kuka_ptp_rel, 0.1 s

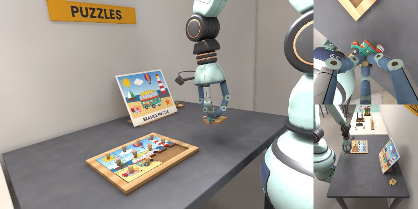R joints 19 4 144 4 33 65, 220 -81 109, -13 4 -99, 4 -100 -4, 8, tips 0 -13 146, 10 5 146, -11 6 146. Torso joints 287. Base. Camera 52 515 292, 51 -83 -23, -86 -51 -8

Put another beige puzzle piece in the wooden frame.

PTP_REL {A1 -4.18, A2 0.82, A3 -1.29, A4 0.28, A5 -0.26, A6 4.54}
GRIP(0.0)
